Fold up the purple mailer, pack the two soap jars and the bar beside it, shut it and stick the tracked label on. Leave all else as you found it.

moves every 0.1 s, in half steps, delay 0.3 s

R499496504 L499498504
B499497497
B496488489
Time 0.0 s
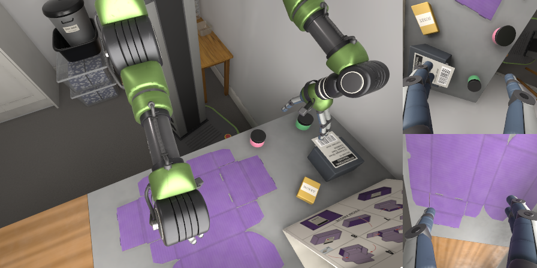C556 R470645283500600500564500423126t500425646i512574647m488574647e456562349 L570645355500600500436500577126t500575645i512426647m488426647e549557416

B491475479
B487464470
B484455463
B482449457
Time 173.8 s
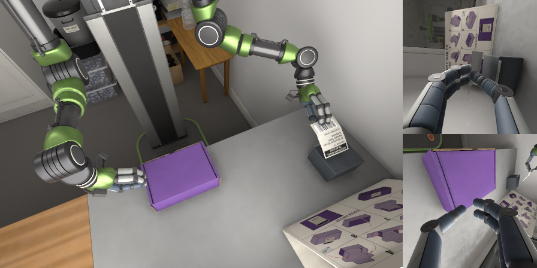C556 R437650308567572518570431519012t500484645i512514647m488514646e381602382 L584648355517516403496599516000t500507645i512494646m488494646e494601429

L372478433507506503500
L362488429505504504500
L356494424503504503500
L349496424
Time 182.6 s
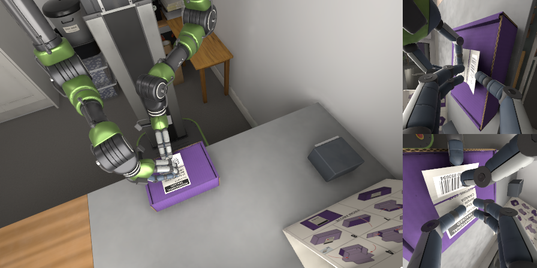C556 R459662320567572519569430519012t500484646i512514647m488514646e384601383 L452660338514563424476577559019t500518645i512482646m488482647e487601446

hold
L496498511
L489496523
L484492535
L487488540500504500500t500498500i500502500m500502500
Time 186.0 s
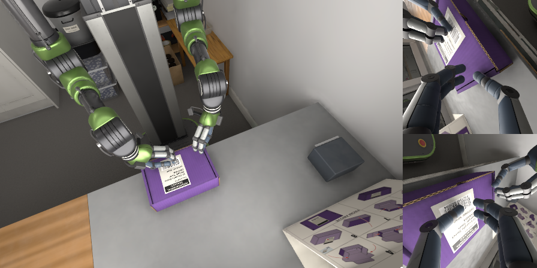C556 R454662334567572518569431520016t500481647i512514647m488514646e375602395 L483663344466571438534571562014t500514644i512484647m488484646e476600451

R520506409t500490502
R533504405t500491502
R539504406 Lt500514503
R545504417t500491502
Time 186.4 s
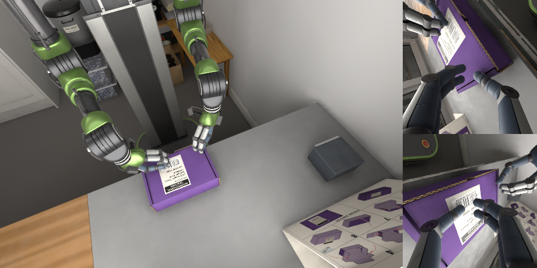C556 R451662326567572519569430519014t500482646i512514647m488514646e379602390 L483663344466570438534571562015t500515645i512484647m488484646e476600451

R559506448 Lt500515503
R570506485t500491502
R576506515
R567506537t500491502
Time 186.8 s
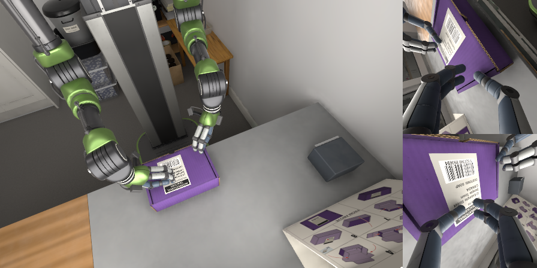C556 R458662312567572519569430519014t500483646i512514647m488514646e387601377 L482663344466570438534571562015t500516645i512484647m488484646e476600451

R534508561t500492502 Lt500515504
R502508578
R477508592t500493502 Lt500516504
R465508596t500493502
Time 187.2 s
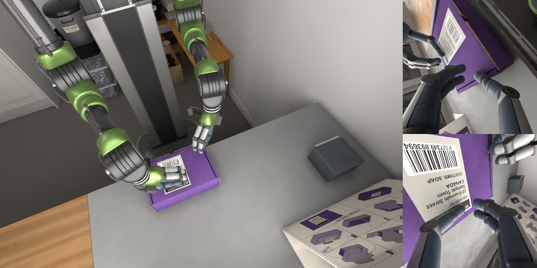C556 R468662316567572518570431519014t500482646i512514647m488514646e390600376 L482663344466571438534571562015t500516645i512484647m488484646e476600451

R458506597t500494502
R458502587 L499506502
R472486560 L498492499
R488468530t500495502 L497476497t500516503
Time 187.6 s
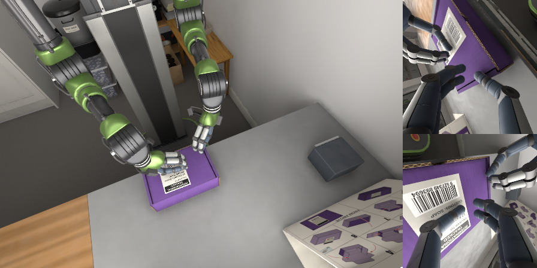C556 R464662330567572518569431520014t500483646i512514647m488514646e381602387 L483662344466571438534571562016t500516645i512484647m488484646e476600451

R503448510t500497501 L498456495
R504436501t500498499i500507500m500507501 L500440496t500515500i500494499m500495500
R498428499t500493498i500513500m500514500 L504428500t500512498i500488499m500488500
R482432491501504498500t500500498i500505500m500506500 L522428504t500496498i500493500m500493500
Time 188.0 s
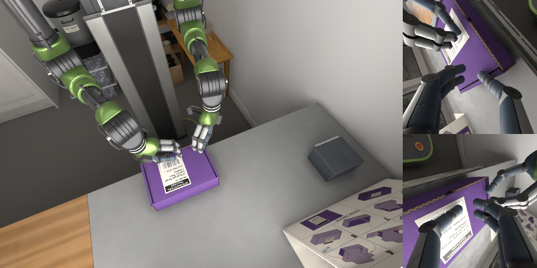C556 R461658337567572518570431519019t500478648i512514647m488514646e376602393 L482659343466571438534571562028t500529648i512484647m488484646e476600451

R450448470500518496500t500494499i500509500m500510500 L569440505495494502500t500498498i500488500m500488500
R414468445500534494500t500487500i500515500m500515500 L615454502490490505500t500506498i500483500m500483500
R379480420499552491500t500482500i500519500m500518500 L646464499487486506500t500510499i500483500m500484500
R357484404499562491500 L644470500487486506500t500508500i500489500
